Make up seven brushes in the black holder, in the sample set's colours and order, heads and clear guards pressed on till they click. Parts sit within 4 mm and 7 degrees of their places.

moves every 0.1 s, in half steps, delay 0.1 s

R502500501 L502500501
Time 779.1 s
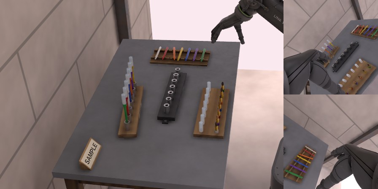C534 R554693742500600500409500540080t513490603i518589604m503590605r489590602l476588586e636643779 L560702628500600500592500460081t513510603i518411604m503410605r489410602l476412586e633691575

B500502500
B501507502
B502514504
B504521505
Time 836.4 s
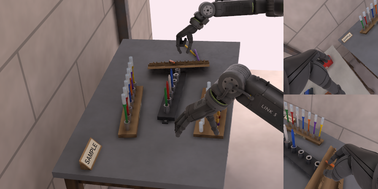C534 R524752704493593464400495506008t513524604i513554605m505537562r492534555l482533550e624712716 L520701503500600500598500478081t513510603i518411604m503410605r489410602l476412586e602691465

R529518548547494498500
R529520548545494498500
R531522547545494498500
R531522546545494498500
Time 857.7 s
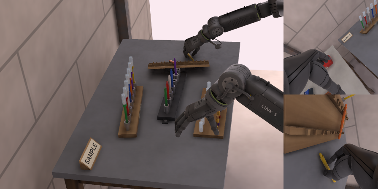C534 R532778739484587547405500468009t512524605i513555605m505537563r492534555l482533550e628712716 L520701503500600500598500478081t513510603i518411604m503410605r489410602l476412586e601691465

hold
Rt501504500i500498500
Rt501506500i501495500
hold
Rt501506500i501494500
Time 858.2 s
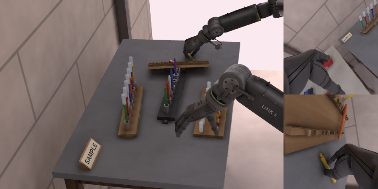C534 R532778739484587547405500469006t512527605i512554606m505537563r492534555l482533550e628713716 L520701502500600500598500478081t513510603i518411604m503410605r489410602l476412586e601691465

Rt501506500i501492500
Rt501506499i501492499
Rt500506500i501490499
Rt500503499i501491498
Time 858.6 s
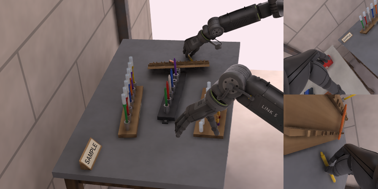C534 R532778739484587547405499468000t513533605i513552607m505537563r492534555l482533550e628713716 L520702502500600500598500478081t513510603i518411604m503410605r489410602l476412586e601691465

Rt501506498i502488496m500500498r500500498l500500498
Rt501506497i502489496m500500497l501500498
Ri502492497r500500497
R502500501i501493497m500500497l501500498
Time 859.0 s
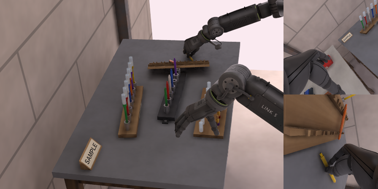C534 R532778739484587547405499468000t512532605i513548606m505537560r492534554l482533549e628713716 L520702502500600500598500478081t513510603i518411604m503410605r489410602l476412586e601691465

R502492501i501493497m500500497r500500498l500500498
R502486501
R502480501t502508498i501495498m500500498r500500498l500501498
R502484499t502508498i501497498r500501498l500501499
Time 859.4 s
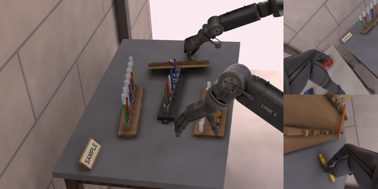C534 R532776740484587547405500469000t512531605i514546606m506537557r492534552l482533547e629712716 L520701503500600500598500478081t513510603i518411604m503410605r489410602l476412586e601691465

Ri501497498r500501499
hold
Ri500497498m500500501
hold
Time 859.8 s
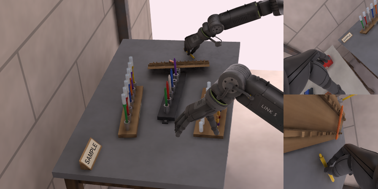C534 R532775740484587547405500469000t513530605i514546606m506537556r492535550l482534546e629711717 L520701503500600500598500478081t513510603i518411604m503410605r489410602l476412586e601691465

hold
R500478500
R500454500
R499432496490504501500
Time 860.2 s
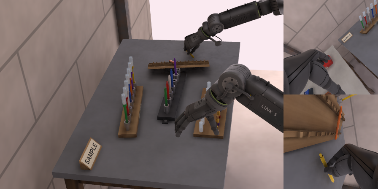C534 R532773740484587547405500469000t513530605i514546606m506537557r492535551l482534546e629710717 L520701503500600500598500478081t513510603i518411604m503410605r489410602l476412586e601691465

R497424490478508502500
R494430487468512503500
R493440483461514502500
R491448482457516501500
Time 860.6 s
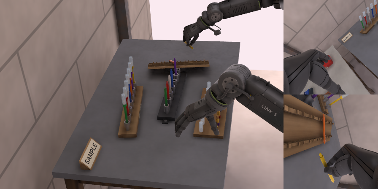C534 R531761738486592536404495474000t513530605i514546606m506537557r492535551l482534546e630704719 L520701503500600500598500478081t513510603i518411604m503410605r489410602l476412586e601691465

R492454477455516502500
R489456474455516502500
R488460472455516504500
R488462470455516504500
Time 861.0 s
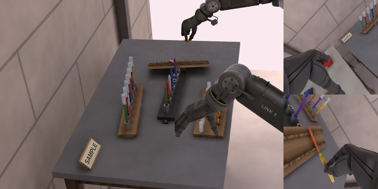C534 R529753733487598512402489485000t513530605i514546606m506537557r492535551l482534546e630702719 L520701503500600500598500478081t513510603i518411604m503410605r489410602l476412586e601691465

R487466468455516504500
R487468466455516502500
R486472464455516502500
R486474462455516502500
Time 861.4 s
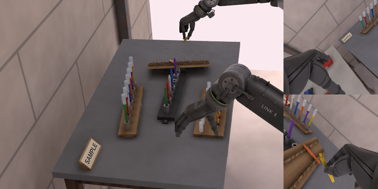C534 R527746727485598487401485499000t513530605i514546606m506537557r492535551l482534546e629702719 L520701503500600500598500478081t513510603i518411604m503410605r489410602l476412586e601691465

R485476460455516502500
R485478460455516504500
R485480459457516503500
R487484458457516503500e499506498
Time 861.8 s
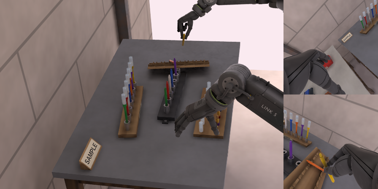C534 R524742719482591463402485512000t513530605i514546606m506537557r492535551l482534546e628704719 L520701503500600500598500478081t513510603i518411604m503410605r489410602l476412586e601691465

R486486456455516502500e499504498
R486490456455516502500
R484492455455516502500
R484496455455516504500
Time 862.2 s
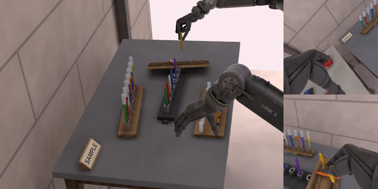C534 R521739711476578442404489525000t513530605i514546606m506537557r492535551l482534546e627705718 L520701503500600500598500478081t513510603i518411604m503410605r489410602l476412586e602691465

R485498452455516504500
R484506448457516503500
R484512446459516503500
R485526452471512501500
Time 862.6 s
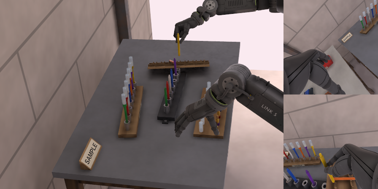C534 R518738702469560427407496537000t513530605i513546606m506537557r492535551l482534546e627709717 L520701503500600500598500478081t513510603i518411604m503410605r489410602l476412586e602691465

R487532460484506500500
R492528477
R497516488
hold
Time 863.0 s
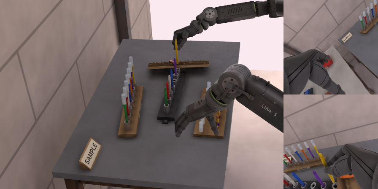C534 R516743695466553422408500540000t513530605i513546606m506537557r492535551l482534546e626713716 L520701503500600500598500478081t513510603i518411604m503410605r489410602l476412586e602691465

hold
hold
R502522499501500502500
R502542499
R502548499
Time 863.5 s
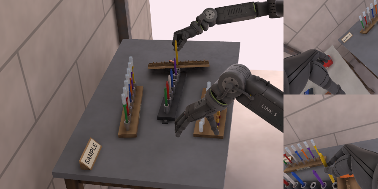C534 R516744695466553422408499540000t513531605i513546606m506537557r492535551l482534546e626714715 L520701503500600500598500478081t513510603i518411604m503410605r489410602l476412586e602691465

R502540499
R502534499
R502534499501500502500
R502536499
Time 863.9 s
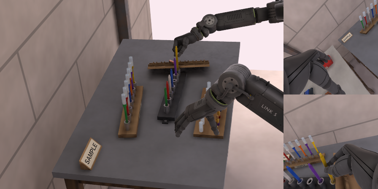C534 R516751695465552422408499540000t513531605i513546606m506537557r492535551l482534546e626719713 L520701503500600500598500478081t513510603i518411604m503410605r489410602l476412586e602691465

R502534501
R502528499
R500522500
R500514500
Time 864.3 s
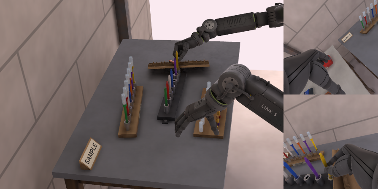C534 R516757695465552422408498540000t513531605i513546606m506537557r492535551l482534546e625723711 L520701503500600500598500478081t513510603i518411604m503410605r489410602l476412586e602691465

hold
hold
hold
Rt500504499i501498500
Rt499500500i500501500
